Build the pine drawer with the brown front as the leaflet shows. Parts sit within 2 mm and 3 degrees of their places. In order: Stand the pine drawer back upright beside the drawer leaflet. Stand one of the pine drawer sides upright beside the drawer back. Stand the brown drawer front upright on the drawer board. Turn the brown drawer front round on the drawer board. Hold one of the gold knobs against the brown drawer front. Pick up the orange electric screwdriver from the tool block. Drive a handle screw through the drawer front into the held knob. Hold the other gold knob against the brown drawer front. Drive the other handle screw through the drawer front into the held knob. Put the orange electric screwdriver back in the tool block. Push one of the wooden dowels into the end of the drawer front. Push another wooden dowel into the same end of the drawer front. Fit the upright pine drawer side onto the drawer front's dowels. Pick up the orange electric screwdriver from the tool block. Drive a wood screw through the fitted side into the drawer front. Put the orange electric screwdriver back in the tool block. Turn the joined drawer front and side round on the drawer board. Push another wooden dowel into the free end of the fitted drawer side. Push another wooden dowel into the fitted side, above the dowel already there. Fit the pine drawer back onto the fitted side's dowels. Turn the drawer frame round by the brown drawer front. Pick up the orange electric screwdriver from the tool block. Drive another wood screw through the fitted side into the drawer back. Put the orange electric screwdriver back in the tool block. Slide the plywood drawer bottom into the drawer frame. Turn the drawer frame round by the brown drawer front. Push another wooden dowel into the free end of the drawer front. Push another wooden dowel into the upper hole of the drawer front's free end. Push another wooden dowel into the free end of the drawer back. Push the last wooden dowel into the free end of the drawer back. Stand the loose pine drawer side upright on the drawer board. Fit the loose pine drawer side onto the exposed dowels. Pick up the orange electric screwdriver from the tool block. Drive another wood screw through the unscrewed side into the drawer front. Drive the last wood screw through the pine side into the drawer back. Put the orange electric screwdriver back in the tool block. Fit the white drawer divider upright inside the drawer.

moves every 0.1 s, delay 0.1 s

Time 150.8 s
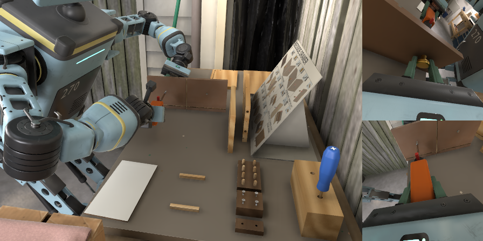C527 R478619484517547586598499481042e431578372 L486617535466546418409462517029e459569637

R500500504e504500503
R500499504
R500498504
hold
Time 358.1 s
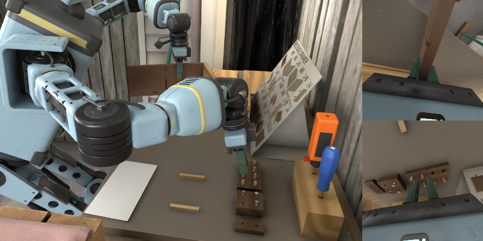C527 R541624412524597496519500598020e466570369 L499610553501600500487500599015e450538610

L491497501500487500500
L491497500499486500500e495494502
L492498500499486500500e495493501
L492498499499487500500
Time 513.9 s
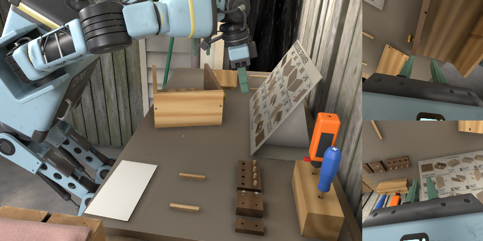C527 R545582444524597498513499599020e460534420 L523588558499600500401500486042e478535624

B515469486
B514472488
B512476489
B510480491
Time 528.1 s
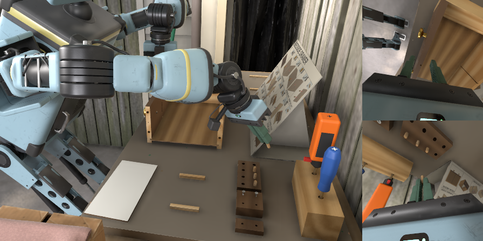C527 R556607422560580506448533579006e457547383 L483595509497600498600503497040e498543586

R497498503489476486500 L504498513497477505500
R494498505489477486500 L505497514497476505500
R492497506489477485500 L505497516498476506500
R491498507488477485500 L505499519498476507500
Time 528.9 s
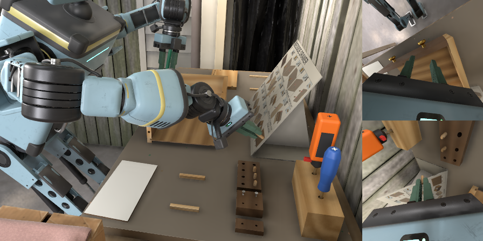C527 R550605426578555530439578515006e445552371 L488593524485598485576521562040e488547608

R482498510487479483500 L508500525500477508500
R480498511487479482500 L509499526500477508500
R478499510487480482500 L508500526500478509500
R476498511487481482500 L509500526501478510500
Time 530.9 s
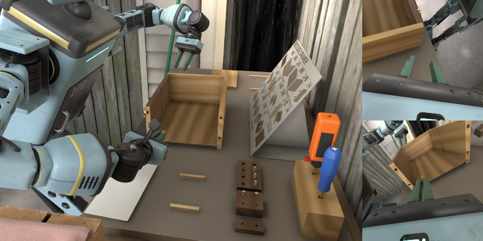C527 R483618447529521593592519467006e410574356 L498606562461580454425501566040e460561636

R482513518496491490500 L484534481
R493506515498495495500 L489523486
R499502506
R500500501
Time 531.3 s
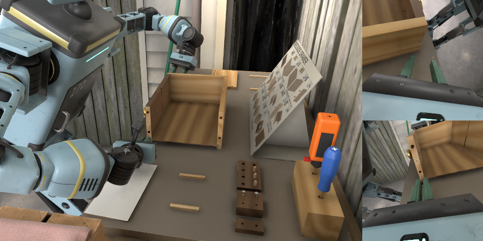C527 R474624453518524595598500481006e411576357 L492619554461580454423499564040e461564635

hold
L500500500
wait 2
L500500501
hold
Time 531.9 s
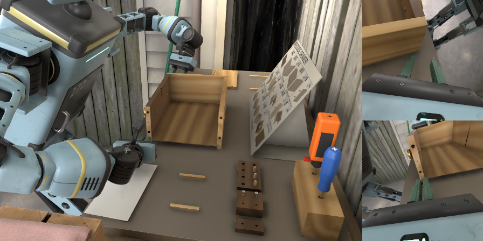C527 R473624453518524595598500481006e411576357 L492619554461580454423500564040e461564635

hold
hold
L497507493500500499460
L494514487
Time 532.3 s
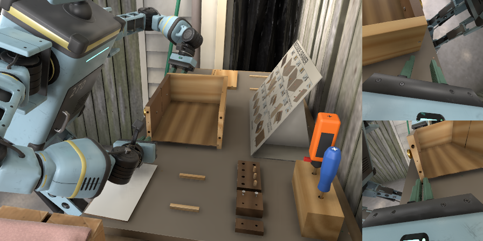C527 R474624453518524595598500481006e411576357 L492619554462580453423500564040e461564635

L493516485
L494513487500499500500
L496507489
L498503492e505498497
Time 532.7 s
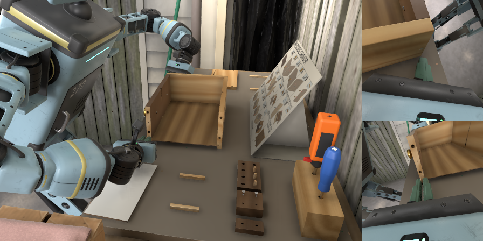C527 R474624453518524595598500481006e411576357 L489625548462580453422500563000e464566634

Le503497498
hold
L500500500
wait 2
R500500503
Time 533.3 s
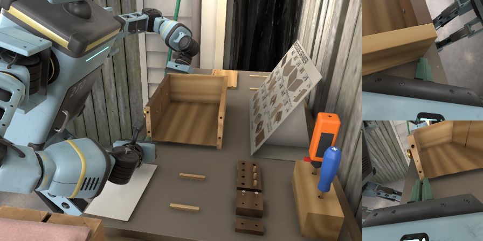C527 R473624453518524595598500481006e411576357 L489626546462580453422500563000e465565633

R500499506
R500499507
R500499507
R500499507
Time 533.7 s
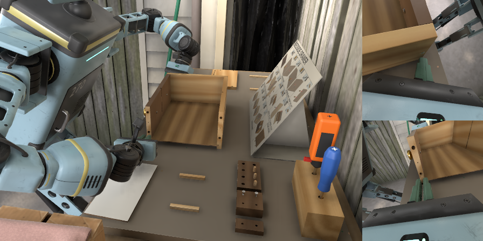C527 R474624455518524595598500481006e412577357 L489626547462580453422500563000e465565633

R500499507500500501500
R500499506
R500500504
R501500503
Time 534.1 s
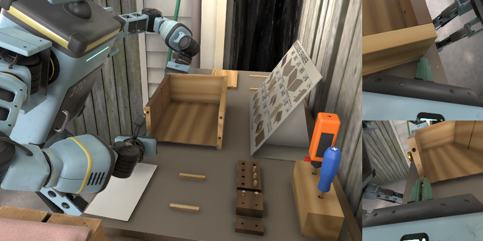C527 R474624458518525595598501481006e414577358 L489626547462580453422500563000e465565633

R501500504
R501500504
R501501505
R501500504
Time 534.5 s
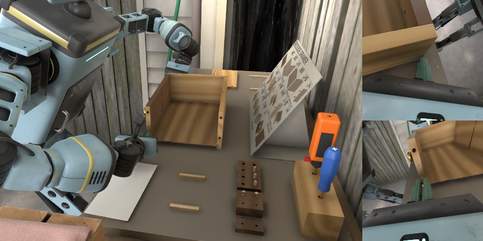C527 R474624459518525595598501481006e415577358 L489626546462580453422500563000e465565633

hold
hold
hold
R501500502500500500510
R501500501500500500508
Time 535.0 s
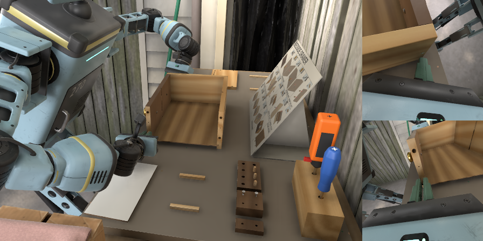C527 R474624459518525595598501481006e415577358 L489626547462580453422500563000e465565633

R500500501
hold
R500500499
R499500495
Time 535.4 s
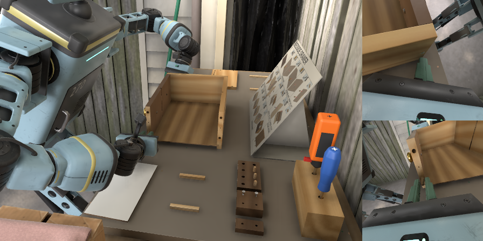C527 R474624460518525595598501481014e416578358 L489626546462580453422500563000e465565633

R498500490
R498500488
R498500489
R499500494
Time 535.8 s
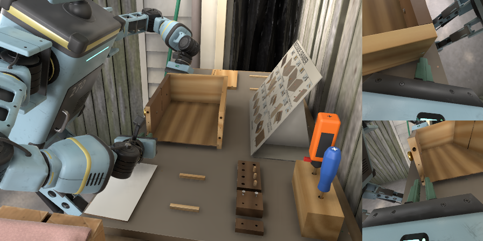C527 R473624456518525595598501481014e413577357 L489626546462580453422500563000e465565633

R501500498
R506500499
R510500499e509498501
R508500502
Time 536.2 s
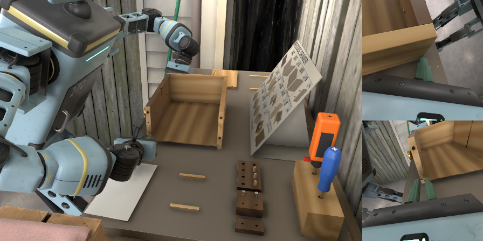C527 R474624455518525595598501481014e412577357 L489626547462580453422500563000e465565633

R503500504
R500500506 L500500499
R500500507 L500500498499500500500
R501499507 L499500498
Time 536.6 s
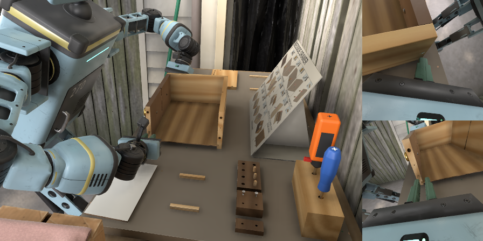C527 R476624456518524595598501481014e415577358 L489626546462580453422500563000e465565633

R501499509 L499500497
R501499511 L499500496499500500500
R501499512501499499500 L499500495
R501499513 L498500493498500500500
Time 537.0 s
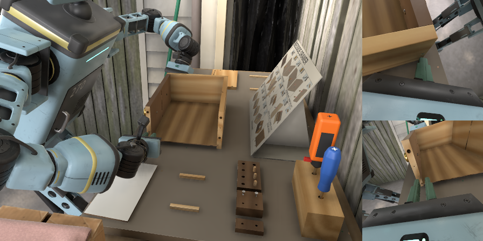C527 R476624457518525595598501481014e416577358 L489626546462580453422501563000e465565633

R501499515501500500500 L497500492
R501499516 L497499490497500501500
R501499517501500500500 L496499488
R501499519 L496499487496499501500
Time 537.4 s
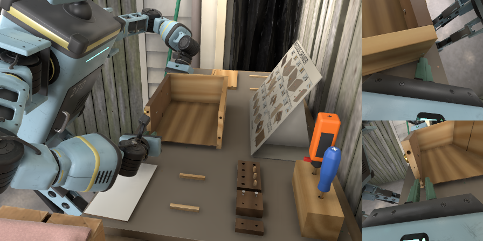C527 R477623459517524595598501482014e417577358 L489626546463580453422501563000e465565633

R501499520502500500500 L495499485
hold
R500499517
hold
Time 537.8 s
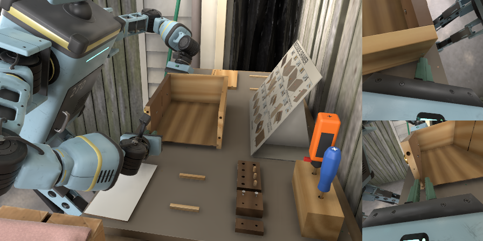C527 R477623460517524596598501482014e418578359 L489626546463580453421500562000e465566633

hold
R500500508500500500506 L497500492497501500500
R500500497500501500500 L499499499499502500500
R497498480500501499500 L500493505
R494495462 L500485508
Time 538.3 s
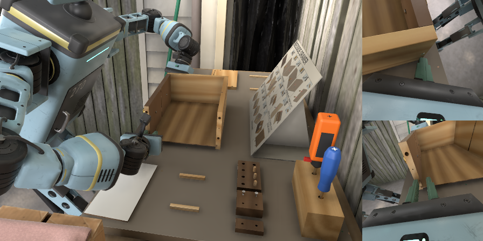C527 R477623460517525595598501482020e418578359 L489626546463580454422500563000e465565633

R493491452499501500500e465484492 L500475506
R496488451497500501500 L500468501
R509490454491500502500 L500468499e499490501
R524493460483500503500 L499473497e501490500
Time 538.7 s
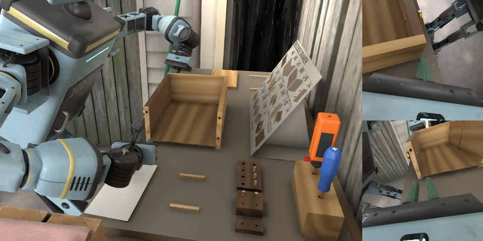C527 R474620442518526595598500481020e405572356 L489616549463580453422501563000e463564635

R539497472476500504500 L499484496
R548501484472500505500 L499495495
R552502491471501505500 L500499496
R553501493470501505500 L500500498
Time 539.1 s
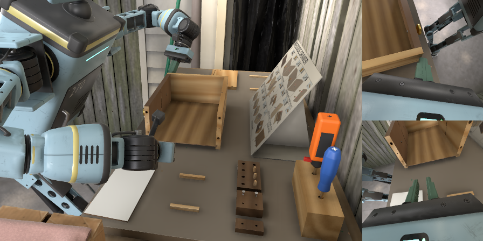C527 R488618429515555582598500482020e412566356 L488608547462580453423501563000e463561634

R552501493470501505500e561470525 Le501500500
R552500492470501505500e562467533
R552500492470500505500e561469541
R551500492470500505500e558474548
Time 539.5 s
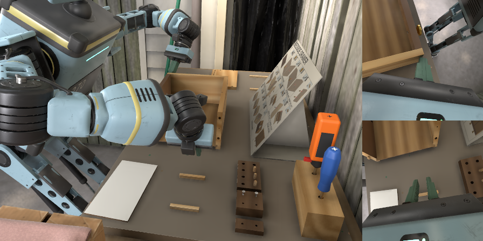C527 R511619425509586551598501481020e438555366 L488608547462580453423501563000e464561634

R552499492470500505500e556480556
R550499491471500505500e553487563
R545499493474500504500
R539499494477500503500
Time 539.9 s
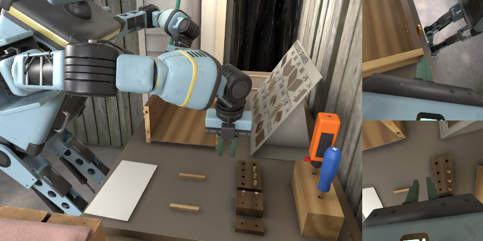C527 R533619421501599510598501481020e462546389 L488608547462580453423501563000e463561634

R534502495479500503500
R527512496484500503500
R518519498489499502500
R509515499
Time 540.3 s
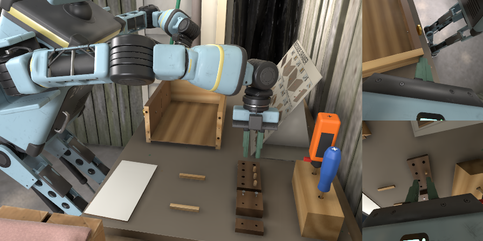C527 R547619419496598480598500480020e476551413 L489608547462580453423501563000e463561634

hold
R500501499500500500500
hold
hold
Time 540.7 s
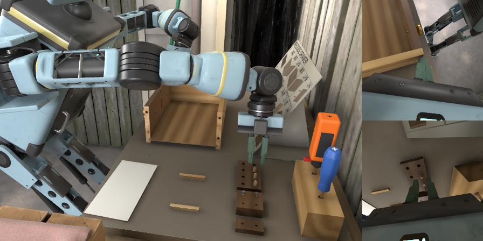C527 R550623418495597476598500481020e478555418 L489608547462580453423501563000e463561634

hold
hold
R500501501
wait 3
R499507500
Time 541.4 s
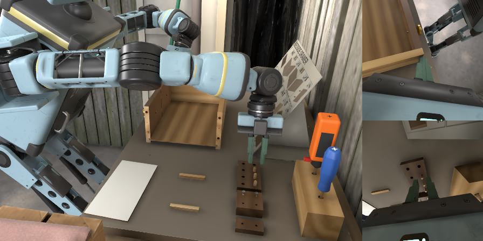C527 R550623419495597476598500481020e478555418 L489608547462580453423501563000e463561634

R499514500
R499514499
R500509499
R500505500
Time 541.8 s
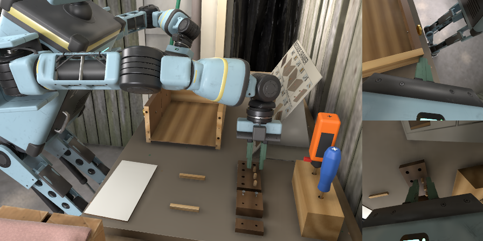C527 R549628418495597476598500481020e478557418 L489608547462580453423501563000e463561634

hold
hold
R500500500
R500500500500500500480
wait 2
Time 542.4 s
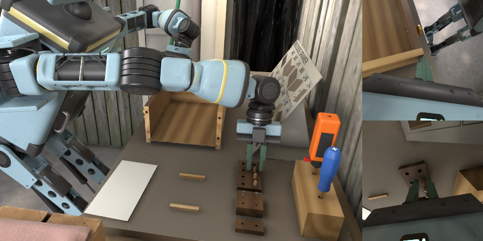C527 R549629418495597476598500481019e478558418 L489608547462580453423501563000e463561634

hold
R500498500
R500486500
R498474500501500500500
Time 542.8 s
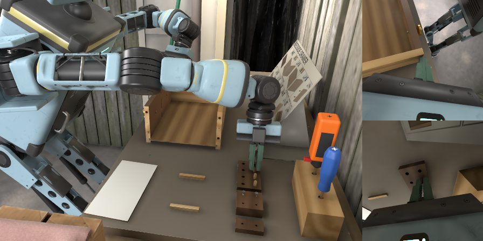C527 R549629418495597476598500481006e478558418 L489608547462580453423501563000e463561634

R488479504507500499500
R477491509513500498500
R471497512517500497500
R465496515520500497500e470483449
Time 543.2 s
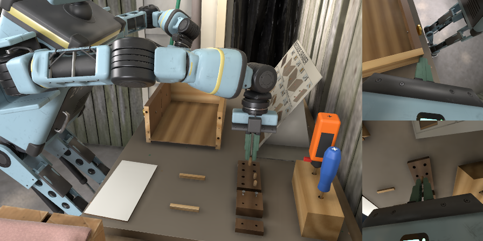C527 R545621421497599485598500481006e474550409 L489608547462580453423501563000e463561634

R459495518524500496500
R453494520528500496500
R450493521530500496500
R450492521530500495500
